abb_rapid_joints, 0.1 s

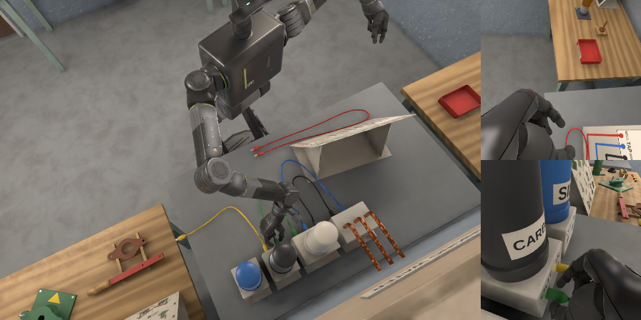R joints 89 36 -126 87 -126 83 5, 533 -348 886, 51 -11 -85, -29 -95 -6, 11, tips 14 31 123, 15 68 126, 7 45 64, -10 43 57, -22 42 51. L joints 127 108 -86 134 -93 103 -56, 288 430 1204, 53 -46 -71, -13 -88 46, 16, tips 15 -25 124, 16 -69 126, 7 -43 74, -10 -40 66, -21 -39 59. Torso joints 369. Base. Camera 630 -528 2089, -34 24 -91, 67 74 -6
T_ROB_R: MoveAbsJ [88.6,35.8,-125.9,87.3,-126.2,82.5,5.0], vmax, fine, tool0;
T_ROB_R: g_MoveTo 10.9;
T_ROB_R: Set_thumb [13.7,30.9,123.1];
T_ROB_R: Set_index [15.5,68.3,125.7];
T_ROB_R: Set_middle [6.8,45.4,63.8];
T_ROB_R: Set_ring [-9.8,42.8,56.9];
T_ROB_R: Set_little [-21.8,41.7,50.9];
T_ROB_L: MoveAbsJ [127.1,107.9,-85.8,134.3,-92.9,102.6,-55.8], vmax, fine, tool0;
T_ROB_L: g_MoveTo 16.0;
T_ROB_L: Set_thumb [14.9,-24.9,124.2];
T_ROB_L: Set_index [15.5,-68.8,125.9];
T_ROB_L: Set_middle [6.6,-43.2,73.6];
T_ROB_L: Set_ring [-10.1,-40.2,66.3];
T_ROB_L: Set_little [-21.3,-39.2,59.2];
Set_torso [369.5];
Set_base [0.0,0.0,0.0];

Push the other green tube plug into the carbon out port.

T_ROB_R: g_MoveTo 17.3;
T_ROB_R: Set_thumb [14.8,24.0,123.6];
T_ROB_R: Set_index [15.4,68.8,125.7];
T_ROB_R: Set_middle [6.3,44.8,69.9];
T_ROB_R: Set_ring [-9.8,41.3,62.4];
T_ROB_R: Set_little [-21.3,40.3,56.0];
T_ROB_L: g_MoveTo 16.1;
T_ROB_L: Set_thumb [15.0,-24.5,124.4];
T_ROB_L: Set_index [15.9,-69.6,125.9];
T_ROB_L: Set_middle [6.5,-43.2,73.8];
T_ROB_L: Set_ring [-10.3,-39.9,66.0];
T_ROB_L: Set_little [-21.0,-39.3,59.3];
Set_base [0.3,0.0,0.0];
